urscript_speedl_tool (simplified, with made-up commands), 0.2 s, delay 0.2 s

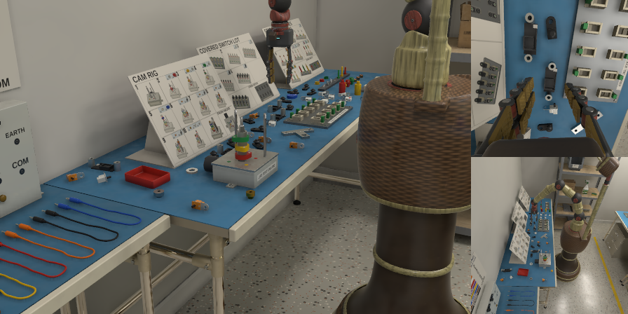R 156 465 2055, 0 100 -2, 94 -1 -35, 52. Base. Camera 615, -1 35 93, 100 2 0

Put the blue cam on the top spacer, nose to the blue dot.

speedl(in_tool([0.258, -0.089, 0.043, -0.01, -0.03, 0.87]), a=5)
rq_move(154)
set_base([0.000, 0.000, 0.00])
